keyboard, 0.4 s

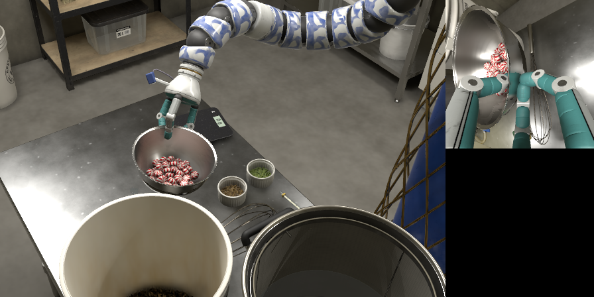R -107 865 990, -30 66 -69, 12 74 66, 2, tips 0 -12 143, 8 4 142, -1 7 139. Camera 1233, 2 67 74, 100 -3 0

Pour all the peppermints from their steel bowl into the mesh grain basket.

> d47 r72 s44 k2 q9 j1 z8 middle 0 -1 1
